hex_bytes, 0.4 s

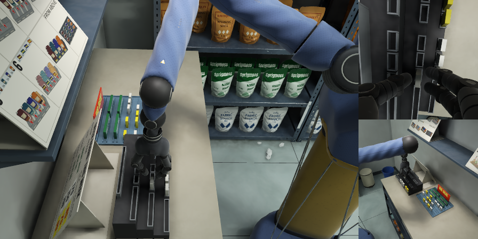R -56 887 642, -3 100 -2, 100 3 5, 22, tips 0 -23 176, 15 21 178, -15 22 179. Base. Camera 1037, 3 70 71, 100 -5 0

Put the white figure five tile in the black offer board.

C5B791772800800800DB0800800800800800800800800800800800800
